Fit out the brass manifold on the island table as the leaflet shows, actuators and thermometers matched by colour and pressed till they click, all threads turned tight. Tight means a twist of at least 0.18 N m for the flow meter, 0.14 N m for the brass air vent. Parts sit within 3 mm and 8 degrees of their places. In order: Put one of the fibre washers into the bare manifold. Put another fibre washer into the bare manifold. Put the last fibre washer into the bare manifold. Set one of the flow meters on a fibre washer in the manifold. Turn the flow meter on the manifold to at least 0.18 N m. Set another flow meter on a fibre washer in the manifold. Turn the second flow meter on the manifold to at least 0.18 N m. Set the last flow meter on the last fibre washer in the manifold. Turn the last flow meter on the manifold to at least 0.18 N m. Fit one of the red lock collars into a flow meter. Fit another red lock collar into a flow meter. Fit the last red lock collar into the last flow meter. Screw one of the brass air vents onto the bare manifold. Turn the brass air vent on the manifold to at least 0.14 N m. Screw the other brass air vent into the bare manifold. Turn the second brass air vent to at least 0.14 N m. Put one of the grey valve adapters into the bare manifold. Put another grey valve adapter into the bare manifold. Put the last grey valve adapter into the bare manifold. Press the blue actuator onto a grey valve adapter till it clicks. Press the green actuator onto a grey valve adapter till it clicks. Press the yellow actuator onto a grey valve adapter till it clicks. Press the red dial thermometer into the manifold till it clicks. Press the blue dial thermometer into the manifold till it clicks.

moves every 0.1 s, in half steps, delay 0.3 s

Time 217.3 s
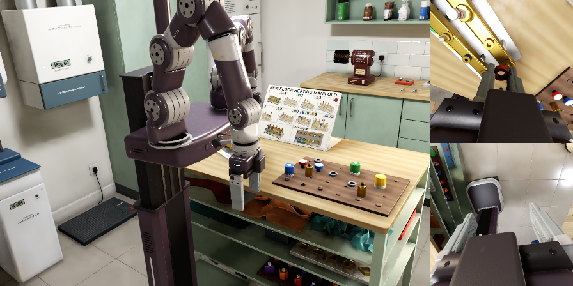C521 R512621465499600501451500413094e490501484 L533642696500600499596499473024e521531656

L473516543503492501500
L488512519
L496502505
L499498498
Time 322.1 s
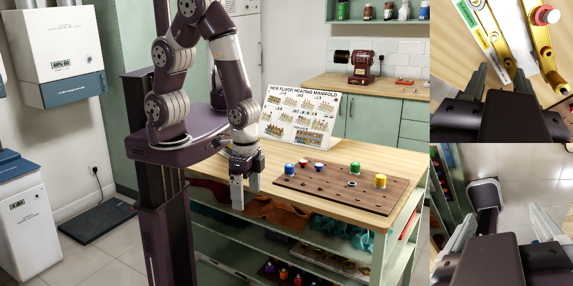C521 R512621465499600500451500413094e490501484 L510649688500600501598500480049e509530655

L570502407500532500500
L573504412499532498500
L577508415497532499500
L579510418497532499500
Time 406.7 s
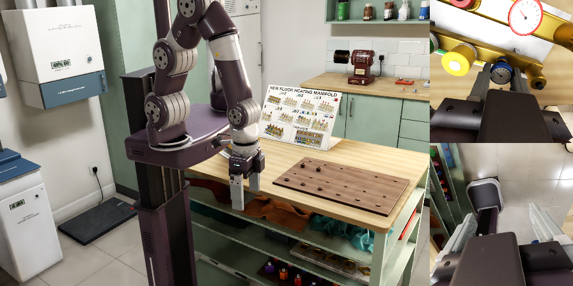C521 R512621465499600500451500413094e490501484 L511659689500600500558500419036e509541655

L502498499
hold
hold
hold
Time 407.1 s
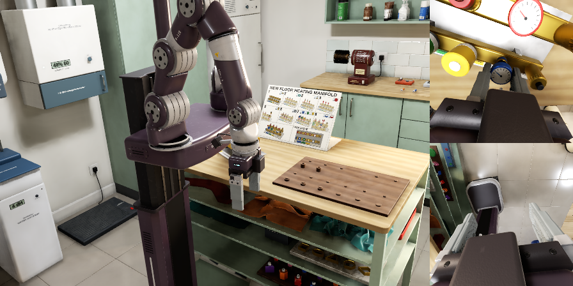C521 R512621465499600500451500413094e490501484 L512659689500600500558500419036e510541655

hold
L499502498
L499506498
L499506498
L499504498
L501504497
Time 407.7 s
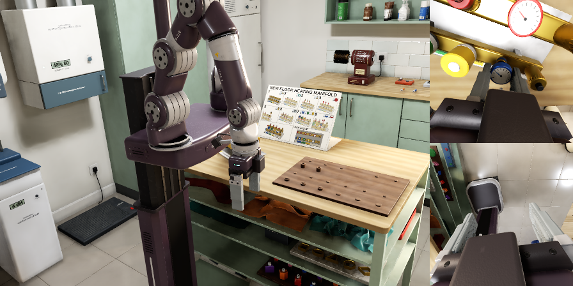C521 R512621465499600500451500413094e490501484 L512660689500600500558500419036e510542655

L501504497
L499504498
L499504498
L499506498
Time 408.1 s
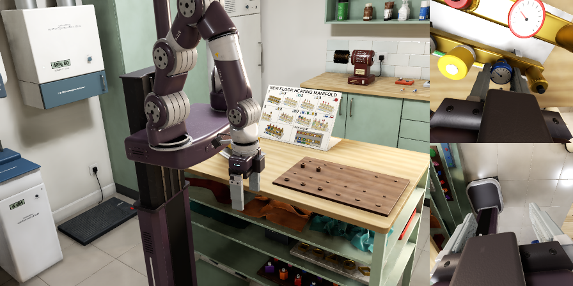C521 R512621465499600500451500413094e490501484 L512661689500600500558500419036e510543656

L499506498
hold
hold
L499508498
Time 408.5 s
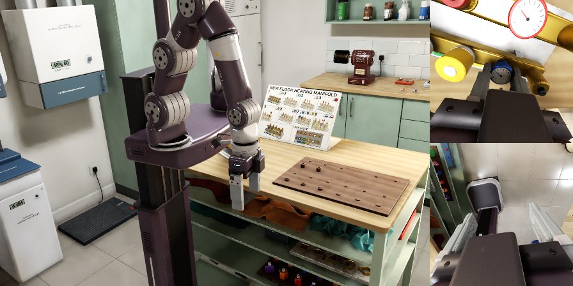C521 R512621465500600500451500413094e490501484 L512663689500600500558500419036e510544656

L499512498
L499514498
L499512498
L499516498
L499518498
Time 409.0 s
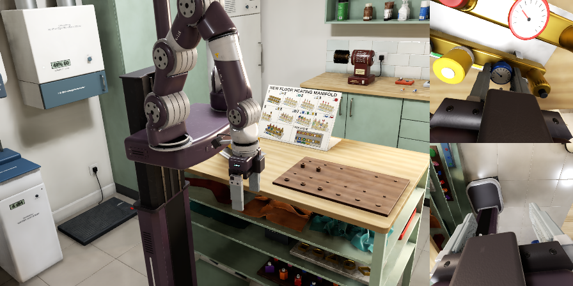C521 R512621465499600500451500413094e490501484 L512664689500600500558500419036e510545657

L499516498
hold
L499506498
L499502498
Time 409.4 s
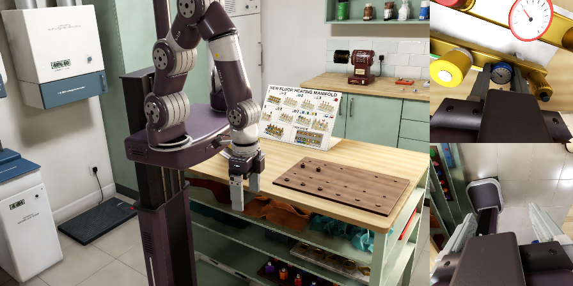C521 R512621465500600501451500413094e490501484 L512665689500600500558500419036e510546657

hold
L499500498
hold
hold
L499500498500500500514
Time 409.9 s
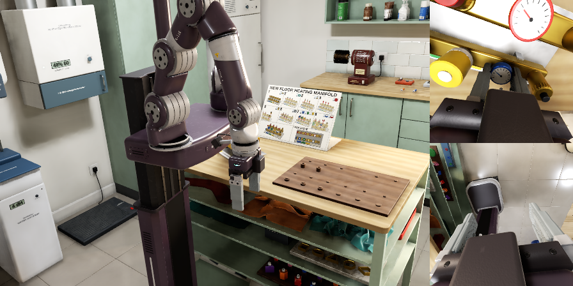C521 R512621465499600500451500413094e490501484 L512665689500600500558500419036e510546657

L499498498
hold
L500496500
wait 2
L501498497
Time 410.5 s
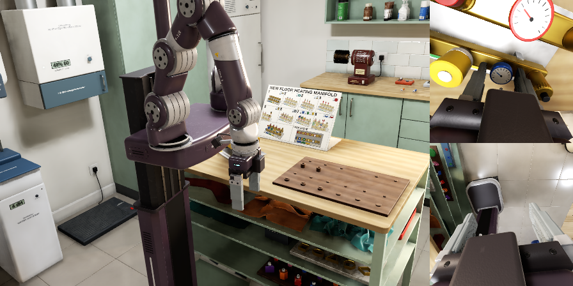C521 R512621465499600500451500413094e490501484 L512665689500600500558500419050e510546657

hold
hold
L499498498
L498498497
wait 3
L499480498
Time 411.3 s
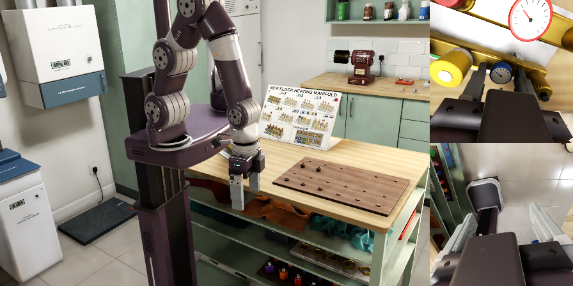C521 R512621465499600500451500413094e490501484 L512665689500600500558500419050e510546657

L499460498
L500438496
L500420496
L499410494
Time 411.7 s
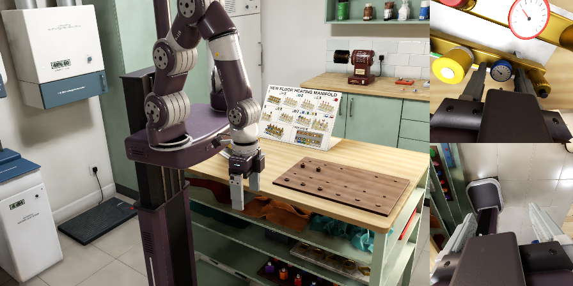C521 R512621465499600500451500413094e490501484 L512661689500600500558500419050e509542656

L499408487
L498416466498500501500
L497428446
L495450428
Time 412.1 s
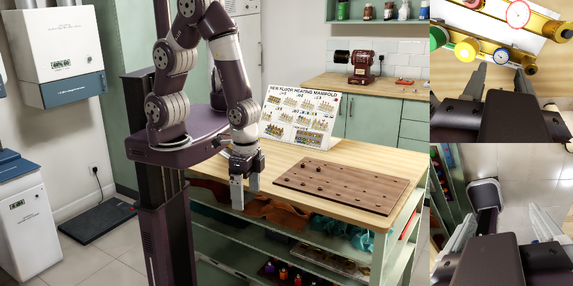C521 R512621465499600500451500413094e490501484 L511641687500600501558501419050e509528648

L495468420
L496480432
L495488451
L498494473
